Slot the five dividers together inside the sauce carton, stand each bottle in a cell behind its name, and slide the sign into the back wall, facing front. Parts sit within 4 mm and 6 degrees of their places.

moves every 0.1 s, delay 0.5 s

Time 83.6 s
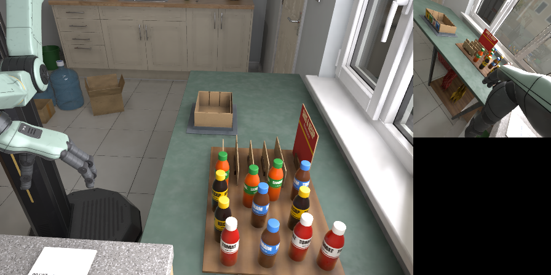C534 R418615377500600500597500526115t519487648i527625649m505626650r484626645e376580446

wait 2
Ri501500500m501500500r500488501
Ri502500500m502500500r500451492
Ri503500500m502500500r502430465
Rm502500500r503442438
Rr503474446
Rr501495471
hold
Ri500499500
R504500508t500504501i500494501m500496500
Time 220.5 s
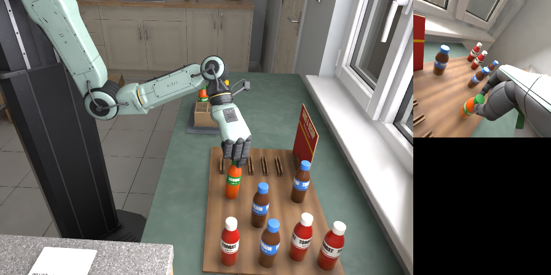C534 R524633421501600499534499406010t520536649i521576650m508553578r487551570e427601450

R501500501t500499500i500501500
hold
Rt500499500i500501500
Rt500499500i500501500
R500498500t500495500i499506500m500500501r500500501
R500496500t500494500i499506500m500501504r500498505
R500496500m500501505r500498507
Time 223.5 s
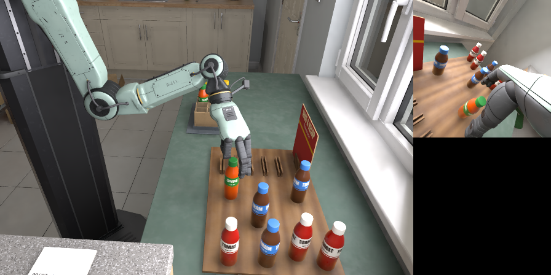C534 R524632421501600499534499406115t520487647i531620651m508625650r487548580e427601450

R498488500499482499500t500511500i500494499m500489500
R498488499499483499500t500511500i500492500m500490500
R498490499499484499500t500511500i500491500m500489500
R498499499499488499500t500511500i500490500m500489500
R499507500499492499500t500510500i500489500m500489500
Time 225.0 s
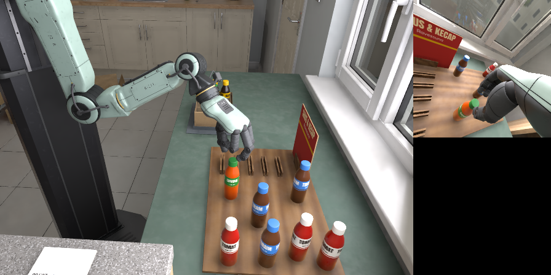C534 R522625420505600496577494437041t520527648i530587650m508587650r487548579e415604448

Rt500499500i500499500r500500501
Rt500501500
R501501500t500499500i500499500r500500501
R501508500501499501500t500503500i500496500m500496500
R501515499i500496500
R500517499t500503500i500496500m500496500
R500516500t500503500i500496500m500496500
R500510500i500496500m500496500
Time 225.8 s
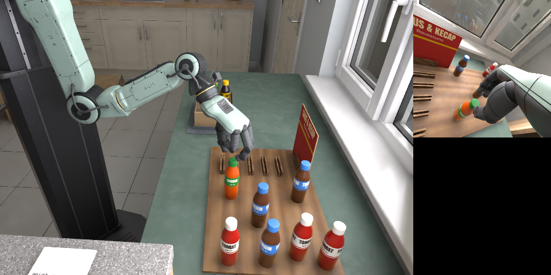C534 R522625420505600496577494437035t520529648i531583650m508584650r487548579e415604448

R500504500t500503500i500495500m500496500
Rt499503500i500495500m500496500
Rt499503500i500501500m500496500
Rt500498500i500501500m500499500
Rt501510497i499494498m500496498r500500499
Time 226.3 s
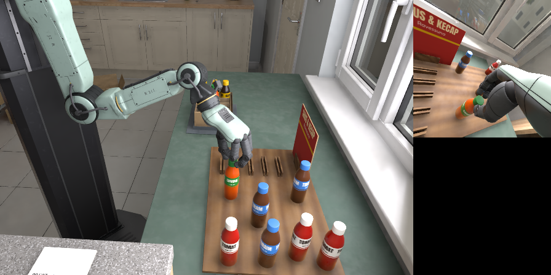C534 R523632420503600497578496438026t520533648i531578650m508579650r487549580e413604448

Rt502519494i498488497m499492496r500500496
Rt502518495i499490497
Rt502520495i499490497m499492497r500500496
Rm500492497r500500497
Ri498489497r500500497
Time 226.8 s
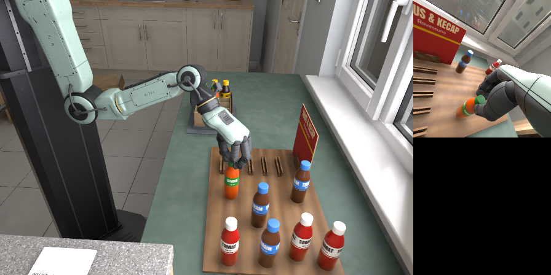C534 R523633420504600497578495438021t519534649i531575650m508574650r487549580e413604448

R500498501t502519494r500501497
R500489506
R500480513m500491496r500501497
R500481529t503522493i497487496m499490496r500501497
R500487545t503520493i497488495r500501497
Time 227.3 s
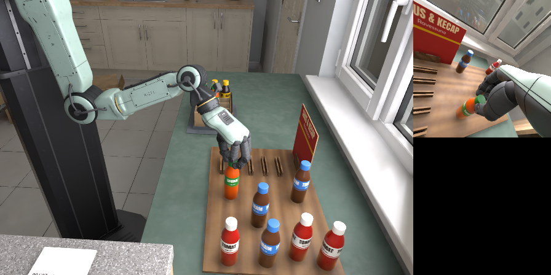C534 R523633420504600497578495438017t519537648i531573650m508573649r487549574e413604448

R501489552t503523492i497487495m499489496r500501498
R501490552t504526490i498485494m500489495r500501499
R500491552501501500500t504528490m500488495
R500491552
R500490552
